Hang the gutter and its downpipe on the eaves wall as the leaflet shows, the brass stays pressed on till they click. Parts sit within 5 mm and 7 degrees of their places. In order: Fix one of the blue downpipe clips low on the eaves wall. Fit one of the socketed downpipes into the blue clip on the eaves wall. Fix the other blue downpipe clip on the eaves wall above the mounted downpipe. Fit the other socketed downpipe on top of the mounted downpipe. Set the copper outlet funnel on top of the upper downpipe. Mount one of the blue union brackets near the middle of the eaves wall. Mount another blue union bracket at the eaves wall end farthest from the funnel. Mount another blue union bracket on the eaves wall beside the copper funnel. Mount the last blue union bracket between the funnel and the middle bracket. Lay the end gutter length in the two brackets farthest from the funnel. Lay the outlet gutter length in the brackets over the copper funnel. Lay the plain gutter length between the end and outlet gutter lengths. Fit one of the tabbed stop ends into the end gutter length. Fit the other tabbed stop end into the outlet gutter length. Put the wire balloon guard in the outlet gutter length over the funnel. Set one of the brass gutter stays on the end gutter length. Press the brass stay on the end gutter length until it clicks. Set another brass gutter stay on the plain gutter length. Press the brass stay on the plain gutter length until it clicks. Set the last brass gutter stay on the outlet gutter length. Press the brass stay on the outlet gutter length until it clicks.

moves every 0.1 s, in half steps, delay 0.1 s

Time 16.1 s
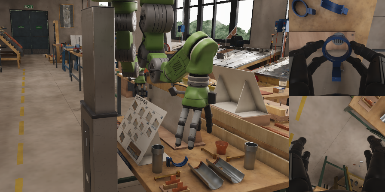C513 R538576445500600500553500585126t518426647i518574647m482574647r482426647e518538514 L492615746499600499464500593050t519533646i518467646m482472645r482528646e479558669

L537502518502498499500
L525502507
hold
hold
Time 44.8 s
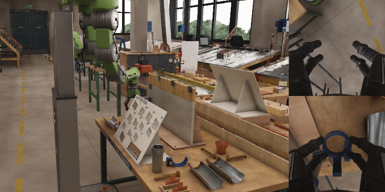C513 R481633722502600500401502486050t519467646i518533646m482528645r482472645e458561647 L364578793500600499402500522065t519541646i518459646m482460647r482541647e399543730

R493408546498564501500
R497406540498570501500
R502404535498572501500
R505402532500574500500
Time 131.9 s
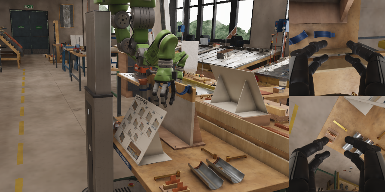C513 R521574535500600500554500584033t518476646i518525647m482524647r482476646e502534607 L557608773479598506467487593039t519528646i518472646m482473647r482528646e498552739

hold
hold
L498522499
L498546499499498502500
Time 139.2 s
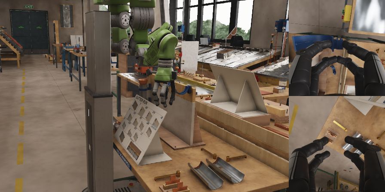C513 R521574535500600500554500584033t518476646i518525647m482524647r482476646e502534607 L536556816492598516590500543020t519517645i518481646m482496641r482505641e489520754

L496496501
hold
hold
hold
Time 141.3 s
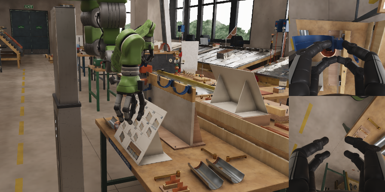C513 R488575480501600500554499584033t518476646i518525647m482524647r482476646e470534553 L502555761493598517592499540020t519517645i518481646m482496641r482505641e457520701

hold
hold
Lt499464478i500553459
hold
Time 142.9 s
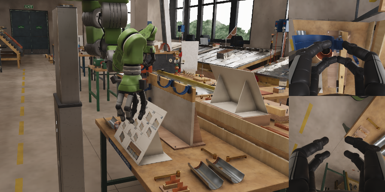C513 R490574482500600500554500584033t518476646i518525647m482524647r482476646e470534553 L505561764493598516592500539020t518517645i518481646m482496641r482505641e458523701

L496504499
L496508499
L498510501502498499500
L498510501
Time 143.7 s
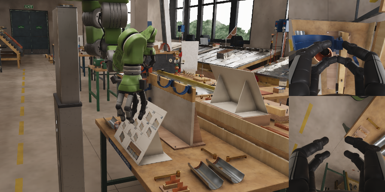C513 R490574482500600500554500584033t518476646i518525647m482524647r482476646e470534553 L505565764493598517592500540020t518517645i518481646m482496641r482505641e457525701

L498510499i499553459
L498510501i499553459
L498510501i499553459
L496510501i499553458
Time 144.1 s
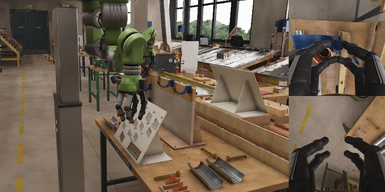C513 R490574482500600500554500584033t518476646i518525647m482524647r482476646e470534553 L505567764493598517592500540020t518517645i518481646m482496641r482505641e457527700

L496510499i498553458
L498510499i498553459
L498510499i498553459
L498510501i498553458
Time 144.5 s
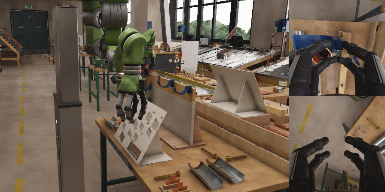C513 R490574482500600500554500584033t518476646i518525647m482524647r482476646e470534553 L505570764493598517592500540020t518517645i518481646m482496641r482505641e457528700

L498510501i498553458
L498510501i498553458
L498510499i498553458
L498510499i498553458
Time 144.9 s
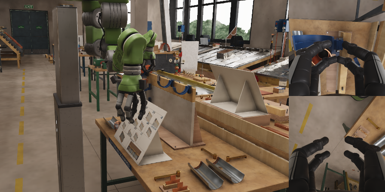C513 R490574482500600500554500584033t518476646i518525647m482524647r482476646e470534553 L505572764493598517592500540020t518517645i518481646m482496641r482505641e457530700

L496510501i498553458
L496508501i498553458
Lt501464479i498553458
Li498553458
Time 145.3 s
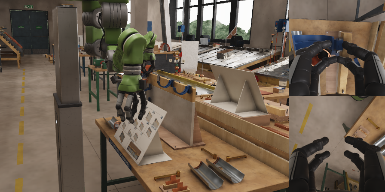C513 R490574482500600500554500584033t518476646i518525647m482524647r482476646e470534553 L505574764493598517592499540020t518517645i518481646m482496641r482505641e457531700

Li498553458
Li498553458
Lt500478490i498535482m500522486r500477487
L496506501t500498499i500504499m500503499r500497499
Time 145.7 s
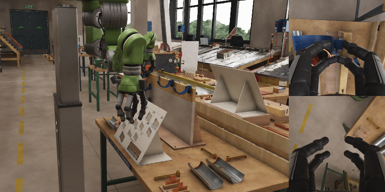C513 R490574482500600500554500584033t518476646i518525647m482524647r482476646e470534553 L505574764493598518592499540020t519517645i518481646m482496641r482505641e457531700

Lt500501500i500499500m500499500r500501500
Lt500502500m500499500
L496504501t500502500i500500499m500499499r500501499
L496502501t500503501i500499500m500499500r500502500
Lt500510501i500493499m500487502r500513502
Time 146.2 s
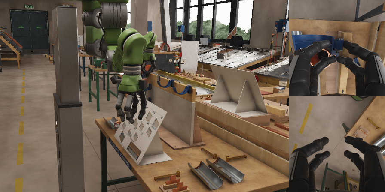C513 R490574482500600500554500584033t518476646i518525647m482524647r482476646e470534553 L505574764493598518592499540025t519519645i518478647m482493642r482507641e457531700

L496500501t499513502i500493500m500483504r500517505
L498488501t499514502i500496500m500484504r500522506
L501466502t499512501m500489502r500525506
L499452502498494499500t500501500m500494501r500523504
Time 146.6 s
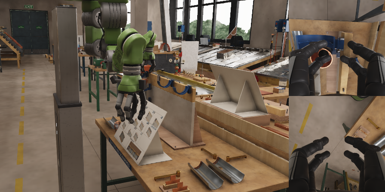C513 R489574482500600500554500584033t518476646i518525647m482524647r482476646e470534553 L505572763493598517592499540044t518532647i518472647m482477646r482521645e457530700

L494446502497482497500t500495500r500505501
L487454498494464495500r500497500
L477476494492446494500t500496500r500493499
L473494493489432493500
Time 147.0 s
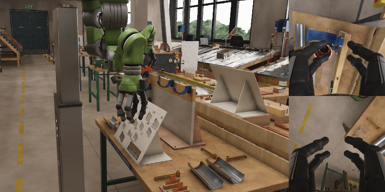C513 R490574482500600500554500584033t518476646i518525647m482524647r482476646e470534553 L503562763493599513582498557041t518529647i518472647m482473646r482531647e457524702

L471500494488424495500
L472502496489420497500
L470504496489418499500
L469502494488420501500
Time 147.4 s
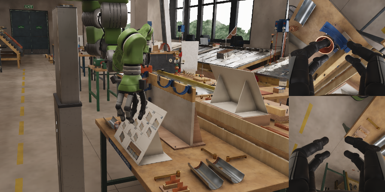C513 R490574482500600500554500584033t518476646i518525647m482524647r482476646e470534553 L497562762492600500536502593040t518528647i518472647m482473646r482528647e456523705

L471500494488422503500
L474500495491430505500
L478502496493446506500
L486500496495466504500
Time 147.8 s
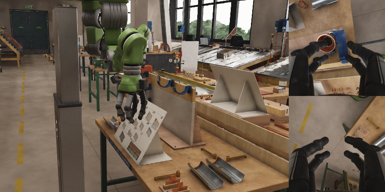C513 R490574482500600500554500584033t518476646i518525647m482524647r482476646e470534553 L492563761493599489482510598040t518528647i518472647m482473646r482528647e453520707

Re500502500 L493500498496486501500e496482501
hold
L498500501500500500500
hold
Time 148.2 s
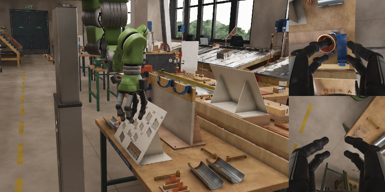C513 R490574482500600500554500584033t518476646i518525647m482524647r482476646e470534553 L491563760493599486471512595040t518528647i518472647m482473646r482528647e452516707

hold
L498498499
hold
B505498492
B514494477
B525490461
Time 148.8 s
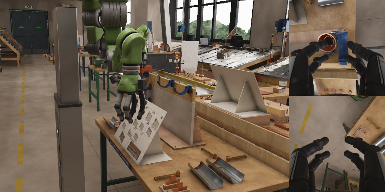C513 R488574481500600500556500583033t518476646i518525647m482524647r482476646e471534553 L494563759493599486473512596040t518528647i518472647m482473646r482528647e454516707

B534487448
L516502497 B541484438
B544482433
B543482434
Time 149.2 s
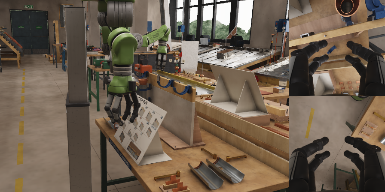C513 R482574473500600499569500573033t518476646i518525647m482524647r482476646e475534547 L534563746491599487489512599040t518528647i518472647m482473646r482528647e482516702

B539483438
B533486448
B524490461
B514494477
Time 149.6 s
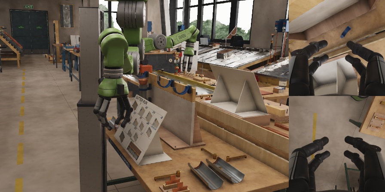C513 R475574464500600500580500560033t518476646i518525647m482524647r482476646e480534538 L574563723488599490507511599040t518528647i518472647m482473646r482528647e515516689

hold
hold
hold
hold
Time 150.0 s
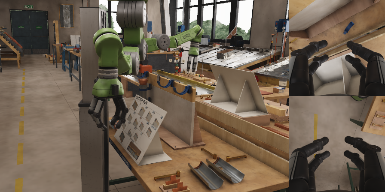C513 R472574463500600500582500558033t518476646i518525647m482524647r482476646e481534536 L577563720488599490509511599040t518528647i518472647m482473646r482528647e522516685

hold
hold
hold
hold
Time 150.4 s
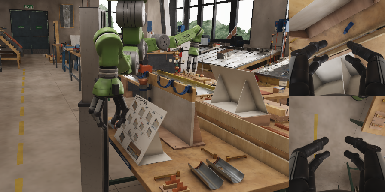C513 R473574463500600500582500558033t518476646i518525647m482524647r482476646e481534536 L578563720488599490509511599040t518528647i518472647m482473646r482528647e522516685

hold
hold
R496502501 L496502501
R500512500e500514500 L500512500e502514499
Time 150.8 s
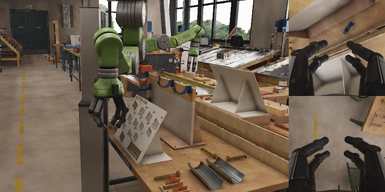C513 R472574463500600500582500558033t518476646i518525647m482524647r482476646e481534536 L578563720488599490509511599040t518528647i518472647m482473646r482528647e522516685

R500526500e500526500 L500526500e502526499
R500530500e500530500 L500528500e500530500
R498520501e500522500 L498518501e500520500
hold
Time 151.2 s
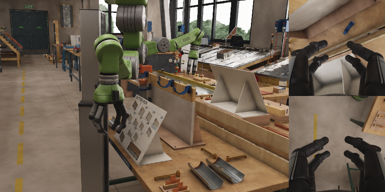C513 R473580463500600500582500558033t518476646i518525647m482524647r482476646e481538536 L578568720488599490509512599040t518528647i518472647m482473646r482528647e522521685

hold
hold
hold
hold
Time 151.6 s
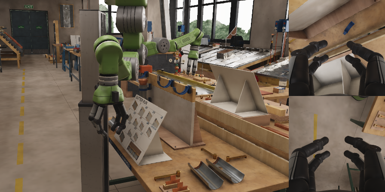C513 R472580463500600500582500558033t518476646i518525647m482524647r482476646e481540536 L578569720488599490509512599040t518528647i518472647m482473646r482528647e522522685

L494514500499482502500
Re500502500 L485528500498462507500e495506504
R498500501 L480542502497444511500e493510506
L475550501496432516500e495516510
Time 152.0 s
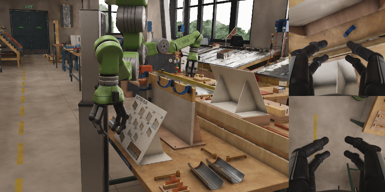C513 R472580463500600500582500558033t518476646i518525647m482524647r482476646e481540536 L576573720487598486489512599040t518528647i518472647m482473646r482528647e522523686

L473556502496428520500e495520512
L474556504497428520500e496520514
L475558501499436519500
L479562500499448517500e497532509
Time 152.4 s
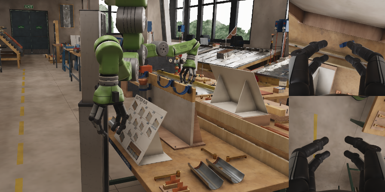C513 R472580463500600500582500558033t518476646i518525647m482524647r482476646e481540536 L571585720483595476439509579040t518528647i518472647m482473646r482528647e521527688

L487574500499466511500
L494584500500484506500
Re500498500 L496572501e501540502
L498552501
